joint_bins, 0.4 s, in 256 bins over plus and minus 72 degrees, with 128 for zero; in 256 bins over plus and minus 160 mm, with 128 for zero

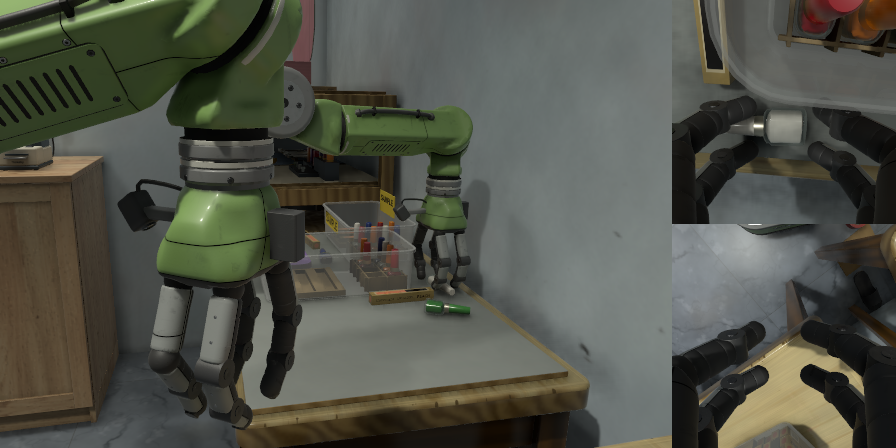R joints -24 -39 83 63 128 137 72, 389 -58 134, -1 0 -100, 17 99 0, 24, tips 18 -20 147, 18 20 147, -18 20 146, -18 -20 146. L joints 38 37 10 41 33 -106 -64, 517 537 30, 0 0 -100, -51 86 0, 38, tips 18 27 147, 18 -27 146, -18 -27 147, -18 27 147. Torso joints 702. Base. Camera 533 -370 337, -21 95 -23, 97 22 1

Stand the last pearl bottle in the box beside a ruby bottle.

128 128 128 128 128 128 128 49 128 128 128 128 128 128 128 128 128 128 128 128 128 129 127 127 127 130 127 78 128 128 128 128 128 128 128 128 128 128 128 128 128 128 128 128
